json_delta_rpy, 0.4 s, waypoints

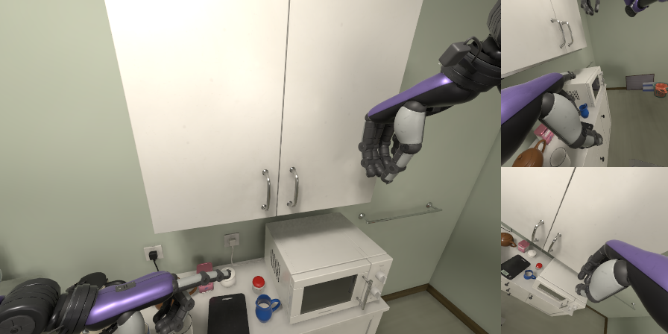R 508 -470 1538, 0 0 -100, 100 0 0, 14, tips 27 62 217, 37 102 219, 7 102 219, -22 103 213, -49 107 191. L 473 67 1138, -19 -45 -87, -54 79 -30, 120, tips 31 -9 218, 47 -251 169, 10 -59 164, -16 -55 157, -34 -59 146. Head -14 21. Camera 127 -21 1735, 90 -22 -36, -24 -97 0

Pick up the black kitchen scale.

{"right": {"position": {"x": -0.2, "y": -0.9, "z": -0.4}, "rotation": {"roll": -0.1, "pitch": -0.1, "yaw": 0.0}, "thumb": {"thumb_x": -0.1, "thumb_y": 0.1, "thumb_z": 0.0}, "index": {"index_x": 0.0, "index_y": -0.6, "index_z": -0.6}, "middle": {"middle_x": 0.0, "middle_y": 0.2, "middle_z": 0.1}, "ring": {"ring_x": 0.0, "ring_y": -0.1, "ring_z": 0.0}, "little": {"little_x": 0.0, "little_y": -0.1, "little_z": 0.0}}, "left": {"position": {"x": -11.6, "y": -55.6, "z": -145.8}, "rotation": {"roll": 5.0, "pitch": -13.1, "yaw": 23.6}, "thumb": {"thumb_x": 0.1, "thumb_y": 0.2, "thumb_z": 0.0}, "index": {"index_x": 0.0, "index_y": -0.1, "index_z": -0.1}, "middle": {"middle_x": -0.3, "middle_y": -0.2, "middle_z": 0.1}, "ring": {"ring_x": -0.2, "ring_y": 0.0, "ring_z": -0.2}, "little": {"little_x": 3.3, "little_y": -0.5, "little_z": 0.5}}}
